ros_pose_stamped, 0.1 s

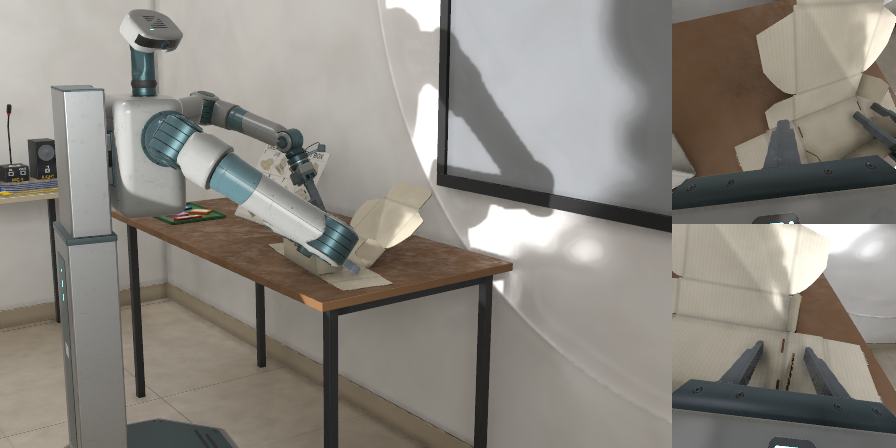R 579 -110 19, 80 1 -61, 1 -100 0, 76. L 642 193 105, 28 -38 -88, -23 -92 32, 0. Base. Camera -464 -2239 652, 42 88 -21, 90 -43 0
right_pose: {position: {x: 0.5793, y: -0.1096, z: 0.0195}, orientation: {x: -0.896, y: -0.005, z: -0.444, w: 0.003}}
right_gripper: {position: 0.0757}
left_pose: {position: {x: 0.6424, y: 0.1930, z: 0.1045}, orientation: {x: 0.966, y: -0.091, z: 0.162, w: 0.180}}
left_gripper: {position: 0.0000}
base: {forward: 0.0000, left: 0.0000, turn_left: 0.000}

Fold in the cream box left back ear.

right_pose: {position: {x: 0.5787, y: -0.1104, z: 0.0118}, orientation: {x: -0.899, y: -0.006, z: -0.438, w: 0.001}}
left_pose: {position: {x: 0.6941, y: 0.2165, z: 0.0846}, orientation: {x: 0.965, y: 0.012, z: 0.197, w: 0.172}}
